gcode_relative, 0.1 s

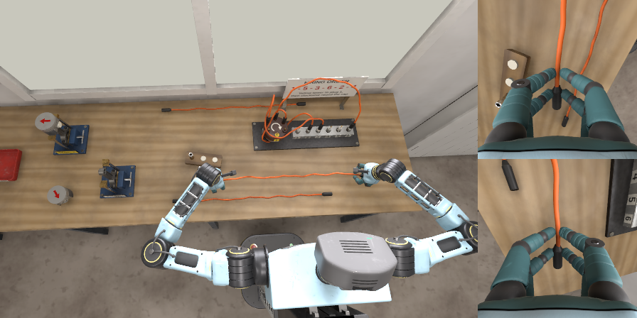R 402 -313 115, 19 8 -98, 97 -18 18, 3, tips 18 -10 133, 19 10 133, -19 13 131, -19 -13 130. L 408 305 115, 13 -10 -99, -98 -19 -11, 3, tips 19 11 133, 19 -9 133, -19 -13 130, -19 13 130. Base. Camera 114 255 1306, 31 -4 -95, -6 -100 2

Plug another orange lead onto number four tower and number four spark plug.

T1 G91 G1 X10.2 Y-1.3 Z8.9 A2.0 B-2.4 C-2.4 S0.0
T2 G91 G1 X8.8 Y-12.1 Z10.0 A-2.3 B-1.4 C2.9 S0.3
